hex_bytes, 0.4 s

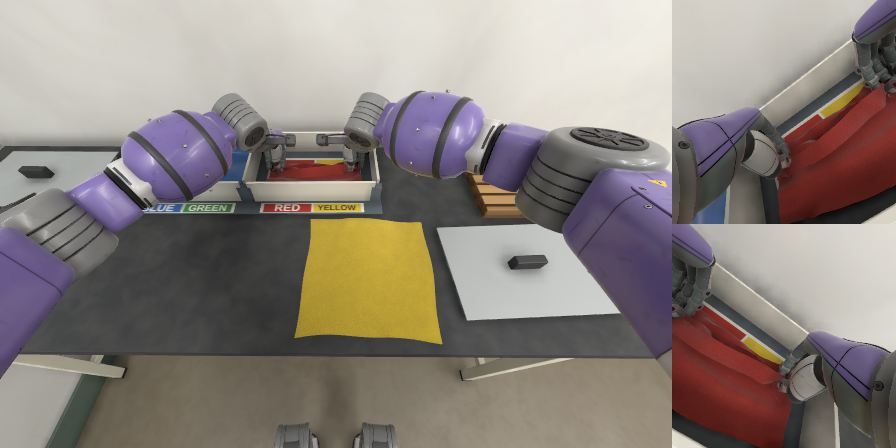R 36 449 497, 0 100 -1, -4 1 100, 0, tips 15 47 121, 22 58 125, 4 58 124, -12 55 122. L -143 449 497, 0 100 0, -4 0 -100, 0, tips 16 -46 121, 20 -58 124, 4 -54 123, -13 -54 121. Base. Head 0 54. Camera 470, 0 81 58, 100 0 0

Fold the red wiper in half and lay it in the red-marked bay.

7EF87E7FD800800800FFF80780C7FC8008008008077EF8028007F48007FF7767FF800800800FFF8087F07FD7FE80D80180780C80380080C800800800800800800
